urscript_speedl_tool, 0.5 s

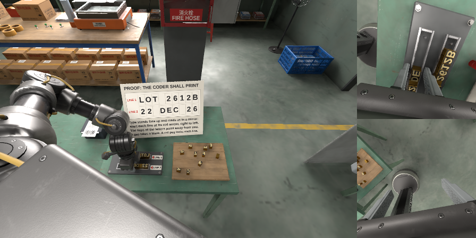R 463 347 119, 0 100 0, 88 0 -47, 110. L -213 714 314, 0 100 0, 2 0 100, 33. Base. Head 28 50. Camera 742, 0 77 64, 100 0 0

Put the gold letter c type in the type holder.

speedl(in_tool([0.000, 0.000, 0.000, 0.00, 0.00, 0.00]), a=5) # right
rq_move(0) # right
speedl(in_tool([-0.002, 0.001, -0.039, 0.00, 0.00, 0.00]), a=5) # left
rq_move(179) # left
set_base([0.000, 0.000, 0.000])
set_head([0.00, 0.00])
